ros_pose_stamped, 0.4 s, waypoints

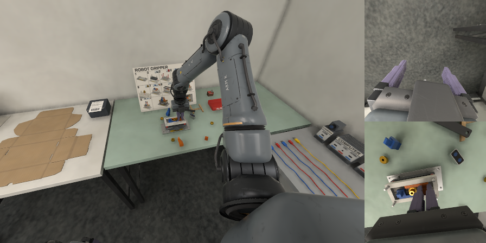R 247 -706 877, 1 -4 -100, -94 -33 0, 11. L 487 -49 775, 0 0 -100, 0 -100 0, 94. Base. Head -84 44. Camera 169 -82 1447, 8 -72 -69, -99 -10 0
right_pose: {position: {x: 0.2467, y: -0.7057, z: 0.8774}, orientation: {x: 0.817, y: -0.577, z: 0.014, w: 0.012}}
right_gripper: {position: 0.0108}
left_pose: {position: {x: 0.4875, y: -0.0492, z: 0.7747}, orientation: {x: -1.000, y: 0.000, z: 0.000, w: 0.000}}
left_gripper: {position: 0.0940}
base: {forward: 0.0000, left: 0.0000, turn_left: 0.000}
head: {pan: -1.466, tilt: 0.766}

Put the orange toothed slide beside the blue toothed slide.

right_pose: {position: {x: 0.2467, y: -0.7058, z: 0.8754}, orientation: {x: 0.817, y: -0.577, z: 0.014, w: 0.012}}
right_gripper: {position: 0.0258}
left_pose: {position: {x: 0.4875, y: -0.0491, z: 0.7747}, orientation: {x: -1.000, y: 0.000, z: 0.000, w: 0.000}}
